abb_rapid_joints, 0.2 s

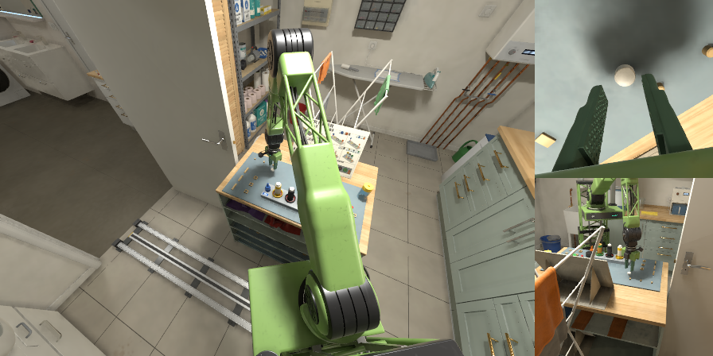R joints -3 56 108 0 16 66, 825 35 895, 0 0 -100, 89 45 0, 37. Torso joints 842. Base. Head -8 50. Camera 16 184 1759, 64 -9 -77, -14 -99 0
MoveAbsJ [-2.7,56.2,108.4,-0.2,15.6,65.9], vmax, fine, tool0;
g_MoveTo 37.2;
Set_torso [841.7];
Set_base [0.0,0.0,0.0];
Set_head [-7.9,49.9];

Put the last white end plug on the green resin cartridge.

MoveAbsJ [-2.7,57.9,108.0,-0.2,14.3,66.0], vmax, fine, tool0;
Set_base [-0.1,-0.1,0.0];
Set_head [-7.8,50.0];
